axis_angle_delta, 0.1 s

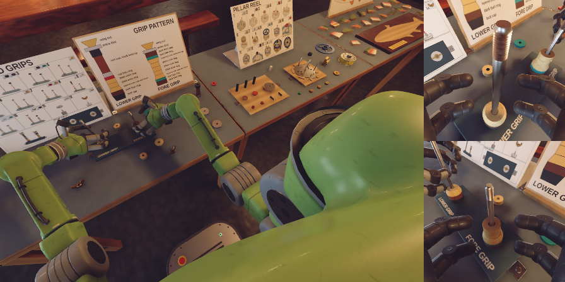R 635 -14 886, 56 67 -50, 77 -64 0, 46, tips 18 -31 131, 18 30 130, -18 31 131, -18 -31 131. L 657 141 890, 58 -61 -54, -72 -69 0, 49, tips 18 33 132, 18 -32 131, -18 -33 131, -18 32 131. Base. Camera 93 -34 1454, 46 -27 -85, -51 -86 0

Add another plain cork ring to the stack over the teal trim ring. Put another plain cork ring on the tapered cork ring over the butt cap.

right position: -2.0 -4.4 0.0; rotation: -0.01 0.03 1.00 1.5; thumb: 0.0 0.0 0.0; index: 0.0 0.0 0.0; middle: 0.0 0.0 0.0; ring: 0.0 0.0 0.0
left position: 1.5 -1.0 3.5; rotation: 0.49 0.43 0.76 7.3; gripper: 4.9; thumb: 0.0 0.0 -0.1; index: 0.0 0.0 0.0; middle: 0.0 0.1 0.0; ring: 0.0 0.0 0.0
base: 0.0 0.0 0.0
